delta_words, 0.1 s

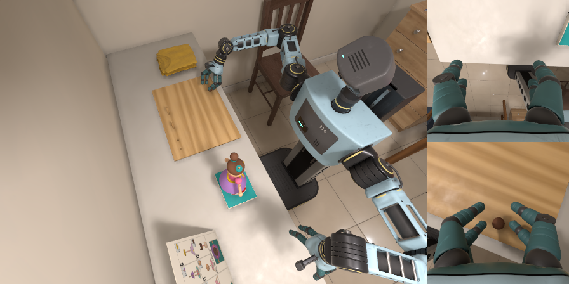R -44 881 813, -42 82 -39, -68 0 73, 41, tips 19 -29 131, 19 29 131, -19 29 131, -19 -29 131. L 283 734 -7, 0 100 0, -39 0 92, 112, tips 19 66 131, 19 -66 131, -19 -66 131, -19 66 131. Base. Camera 945, -2 89 46, 100 2 0

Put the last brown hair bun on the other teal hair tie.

R left 1 down 18 away 1 tipaway 0 open 1t500500500m500500500r500500500 L tipaway 0 B500500500
